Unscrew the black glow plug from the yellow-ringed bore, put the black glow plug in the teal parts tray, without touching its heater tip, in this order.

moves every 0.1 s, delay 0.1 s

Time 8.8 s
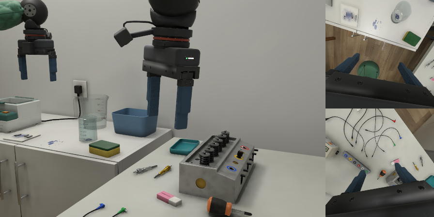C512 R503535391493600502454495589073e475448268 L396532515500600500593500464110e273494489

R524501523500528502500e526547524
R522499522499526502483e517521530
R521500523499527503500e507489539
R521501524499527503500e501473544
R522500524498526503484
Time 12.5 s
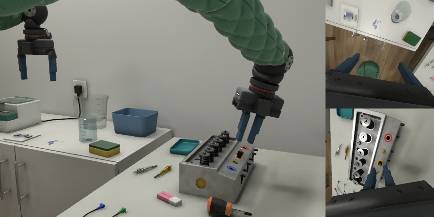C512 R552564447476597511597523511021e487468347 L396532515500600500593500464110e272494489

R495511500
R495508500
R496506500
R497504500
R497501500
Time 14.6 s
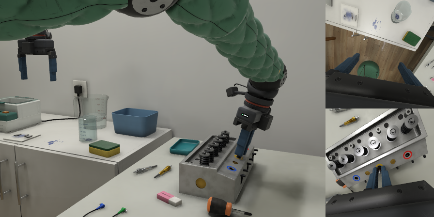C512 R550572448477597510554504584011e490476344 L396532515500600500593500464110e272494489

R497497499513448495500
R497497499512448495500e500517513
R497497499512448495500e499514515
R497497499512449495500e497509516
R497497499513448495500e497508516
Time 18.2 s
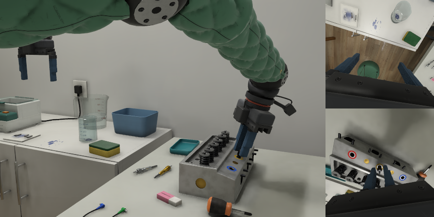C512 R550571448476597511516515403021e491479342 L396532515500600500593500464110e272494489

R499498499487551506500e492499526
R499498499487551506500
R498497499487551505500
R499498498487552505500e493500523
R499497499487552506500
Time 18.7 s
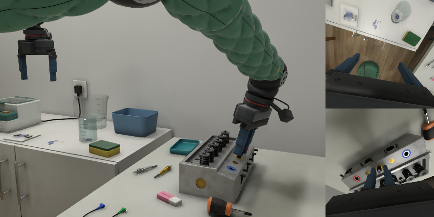C512 R550572448476597511429490431021e489473346 L396532515500600500593500464110e272494489

R498496499488551506500e492500526
R498498498487551505500e491500526
R498497499487551505500
R498497499487552506500e492504527
R499498499488550506500
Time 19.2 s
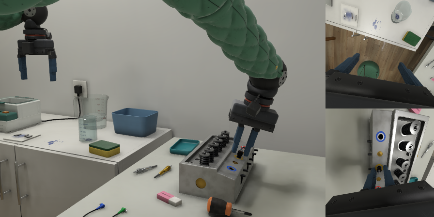C512 R550572448476597511406474523021e485467353 L396532515500600500593500464110e272494489

R499498499488549505500
R499498498488548505500e496510518
R498497499488547505500e500515512
R498498499488547505500
R498498499488549505500
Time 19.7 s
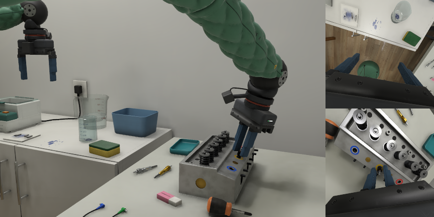C512 R550572448476597511466481592021e483464357 L396532515500600500593500464110e273494489

R498497500488550505500
R498497499488551505500
R499498498488552505500
R499498498487552506500
R499498498487552506500
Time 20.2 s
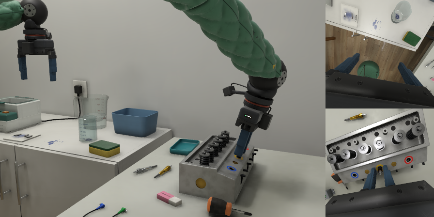C512 R550572448477597511557505582021e481463359 L396532515500600500593500464110e272494489

R498498499488551505500
R498497499488549505500e503517508
R498497499490539504500e505520505
R499498499494526503500e506522503
R498498499497514501500e505519505
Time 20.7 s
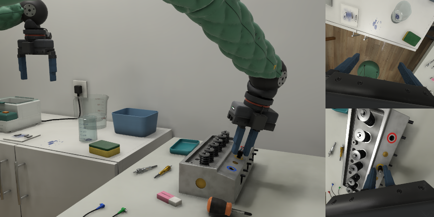C512 R550572448476597510597522510021e482464357 L396532515500600500593500464110e272494489

R499497499499506500500
R498496499500502500500
R498497499
hold
R499498499500500500479
hold
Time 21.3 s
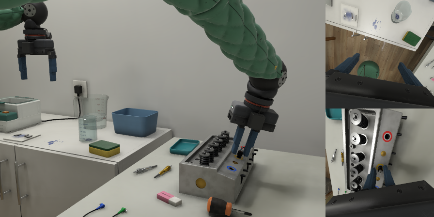C512 R550572448477597511597524501021e484465355 L396532515500600500593500464110e272494489

hold
hold
hold
hold
R497496499500498500500e502518510
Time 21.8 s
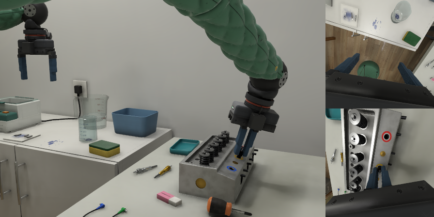C512 R550572448477597511597524501011e484466355 L396532515500600500593500464110e272494489

R497497499503488499500e507524502
R497497499506476497500e512531495
R497496499509463496500
R497496499512453495500
R497496499513448495500
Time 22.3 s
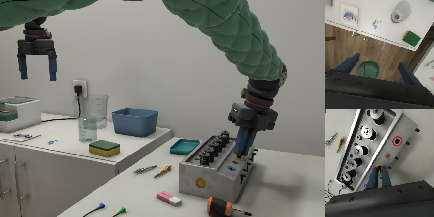C512 R550572448477597510589516543011e488471348 L396532515500600500593500464110e272494489

R497496499513448495500
R497496499512450495500e502519510
R497496499512451495500e501517511
R497496499512450495500
R497496499512448495500
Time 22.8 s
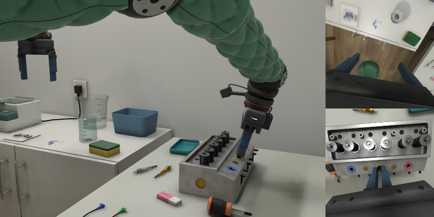C512 R550572448477597511518493598011e490476344 L396532515500600500593500464110e272494489

R497496498513447495500e501517512
R497496498513447495500e499513513
R497496498512447495500e498512516
R497496498512448494500e498509517
R497496498512448494500e498509517
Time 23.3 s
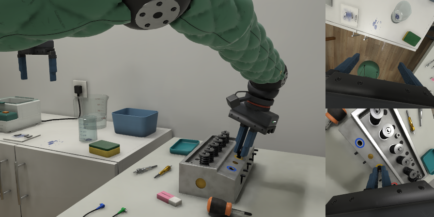C512 R550572449477597511429475566011e491480342 L396532515500600500593500464110e272494489

R497496498512447494500e498509518
R497496498512448495500e498510519
R497496498512448494500e498509517
R497496498512448494500e498509517
R498496498512446494500e497509517
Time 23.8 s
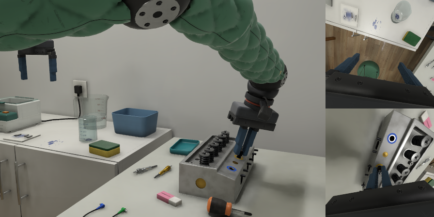C512 R550572449477597511406481472011e491480341 L396532515500600500593500464110e272494489

R498495498512448494500e498509518
R498495498512447494500e498510517
R498495498512447494500e498510517
R498495498512448494500e498509517
R498494498513448494500e498507516
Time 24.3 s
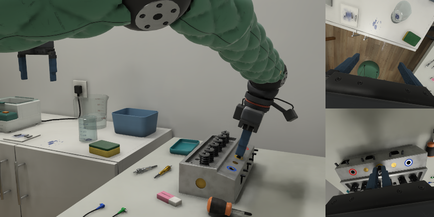C512 R550572448477597511471504404011e492480342 L396532515500600500593500464110e272494489

R498494498512449494500e497506516
R498494498510457495500e498508517
R498494498508468497500e498509517
R498494498504482498500
hold
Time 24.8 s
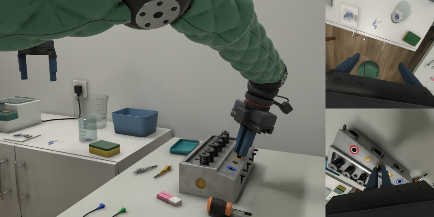C512 R550572448477597511545521413011e492480341 L396532515500600500593500464110e272494489

R498494499500499500500
hold
R498494499500500501510
hold
hold
R499494498
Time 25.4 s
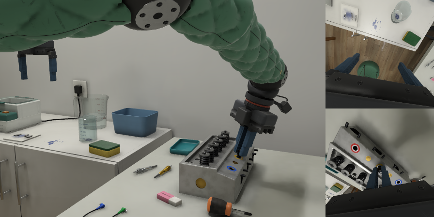C512 R550572448476597511547521414014e491480342 L396532515500600500593500464110e272494489

R499497498500502500500
R499499499498510501500
R499499499494521502500
R499498499491535503500
R498497499489545505500
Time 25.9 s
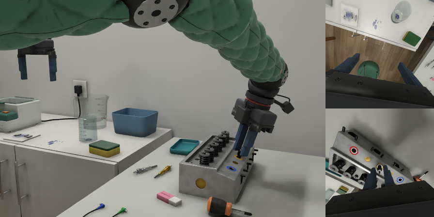C512 R550571448476597511533518407021e491479342 L396532515500600500593500464110e272494489

R498497498488550506500e494499523
R498497498487551505500
R498497499487552505500
R498498499488551506500e493501524
R499498499487552506500
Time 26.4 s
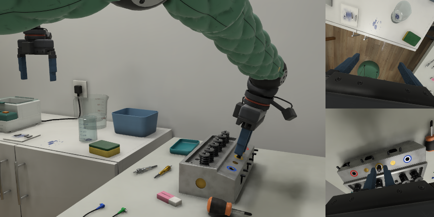C512 R550571448477597511445496417021e489474346 L396532515500600500593500464110e272494489

R499496500487553505500
R498497499487551505500e493501525
R498498498487552506500
R499497499488551506500e491502527
R499498499487552505500
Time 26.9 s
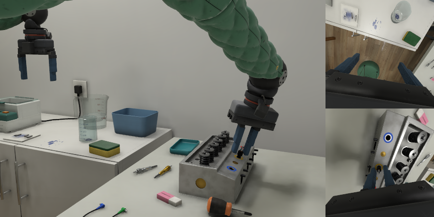C512 R550571448476597511403476501021e486468351 L396532515500600500593500464110e272493489

R498497499488549505500
R498497499488549505500e497510518
R499498498488547505500
R499498498489547505500e500514515
R498498499489546505500e500515512
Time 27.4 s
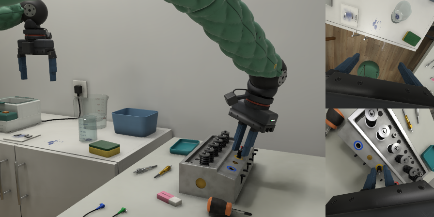C512 R550571448477597511448478583021e483464357 L396532515500600500593500464110e272494489

R498497499489546505500e500514513
R498497499489547505500e501514513
R498497499488548505500e500515514
R498498499488547505500
R498498500488548505500
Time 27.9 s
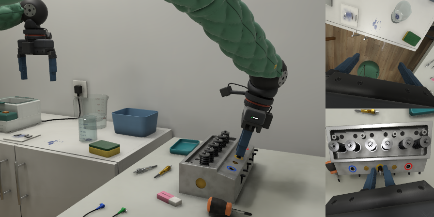C512 R550572448476597511534498594021e483464357 L396532515500600500593500464110e272494489

R498497500488551505500
R499498499488551505500
R499498498488550505500e504518507
R499498498491538504500e506520503
R499497498494525503500e506521503
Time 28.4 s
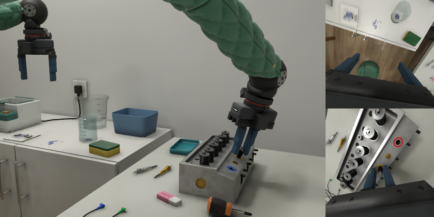C512 R550572448477597510594520527021e482463358 L396532515500600500593500464110e273494489

R498497499497514502500
R498497499499507501500e503518507
hold
hold
R498497500500500499479
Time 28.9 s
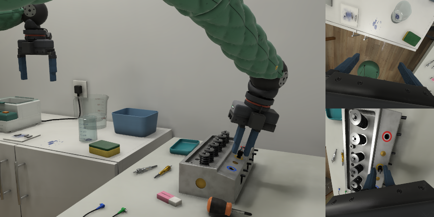C512 R550572448476596511597524501021e484466354 L396532515500600500593500464110e272494489

hold
hold
hold
hold
R497497499501493500500e503520508
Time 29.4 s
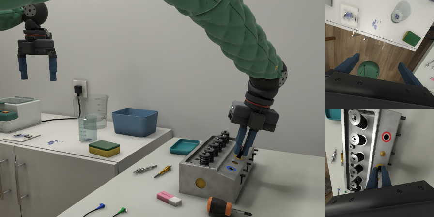C512 R550572448477597511597523501011e484465354 L396532515500600500593500464110e272494489

R497497499504482498500e510528499
R497497499508469497500e512532494
R498497498511458496500
R497497499513450495500
R497497499513448495500
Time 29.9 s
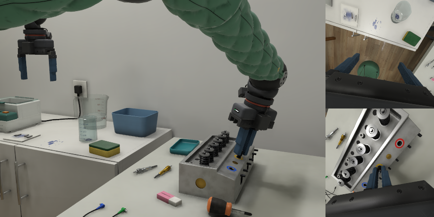C512 R550572448477597511584514552011e488472348 L396532515500600500593500464110e272494489

R497497499512449495500e502520509
R497497499512450495500
R497497499512450495500
R497497499512449495500
R497497498512449495500
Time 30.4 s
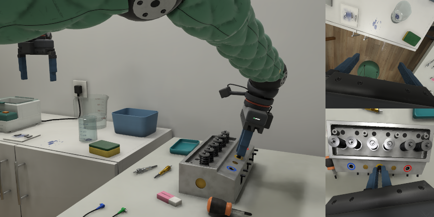C512 R550572448477597511508491599011e491477343 L396532515500600500593500464110e272494489

R497497498513448495500e501515514
R497497498513447495500e498509517
R497497499512447494500e497508518
R497497499512447494500e498511517
R497497499512447495500e497510518
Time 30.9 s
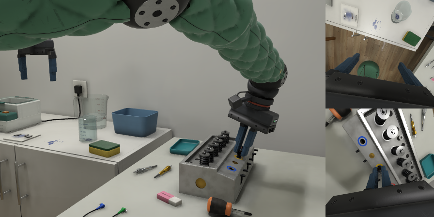C512 R550572448477597511422475558011e491480342 L396532515500600500593500464110e272494489

R497497498512448495500e498510517
R497497498512448494500e498508516
R497496498513447494500e498507516
R498496498512448495500e497509517
R498496498512447494500e498510517
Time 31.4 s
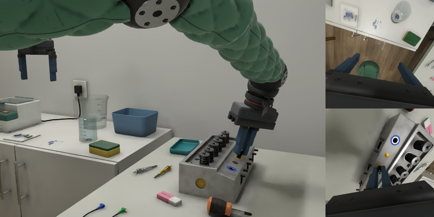C512 R550572448477597511409482463011e491480342 L396532515500600500593500464110e272494489

R498496498513448494500e498508516
R498495498513447494500e498508516
R498495498512447494500e498509517
R498495498512448494500e498509516
R498495499513448494500e498509516
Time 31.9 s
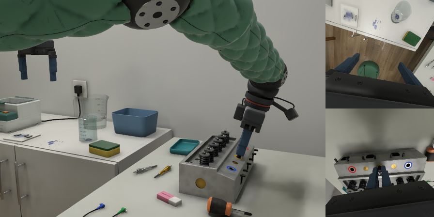C512 R550572448477597511480506402011e491480342 L396532515500600500593500464110e272494489

R498494498512452495500e498509516
R498494498509463496500e498508516
R498494498506475497500e499509516
R498494498503489499500e498508517
Re498508518
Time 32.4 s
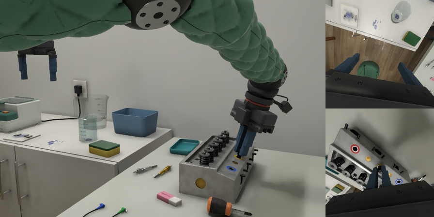C512 R550572448477597511547521414011e492480341 L396532515500600500593500464110e272494489

hold
hold
R498494498500500500510
hold
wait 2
R499498499498505501500
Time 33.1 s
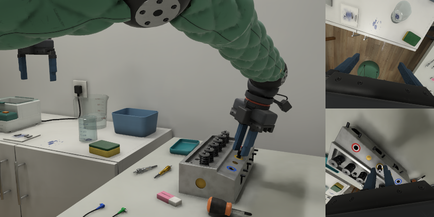C512 R550571448477597511547521415021e492479341 L396531515500600500593500464110e272494489

R500499500496515502500
R499499500493528503500
R498498499490541504500
R498497498488548505500
R498496498488550506500
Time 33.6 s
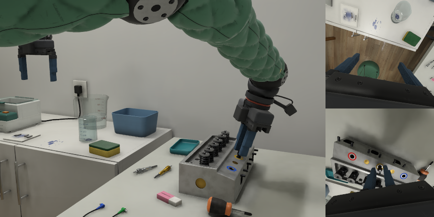C512 R550571448477597511509513401021e491478343 L396532515500600500593500464110e272494489

R498497499487552506500e493500525
R499498499487552505500
R499497499487551505500e492498525
R498497499487552506500
R498496500487552506500e491500527
